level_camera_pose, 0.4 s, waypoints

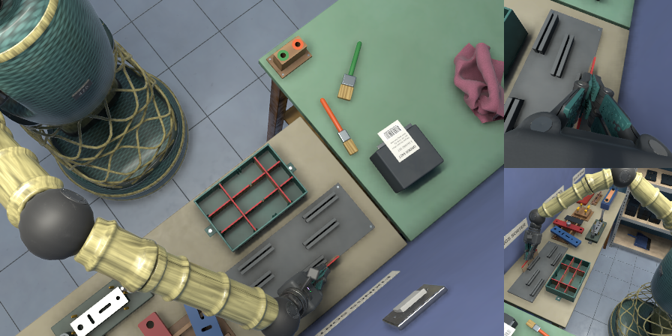R 151 1274 -14, 45 81 38, 63 1 -78, 2. Camera 1343, -1 98 19, 100 1 0
R538818246545581538563501422002

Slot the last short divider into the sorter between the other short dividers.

R536799249551579534555500417000
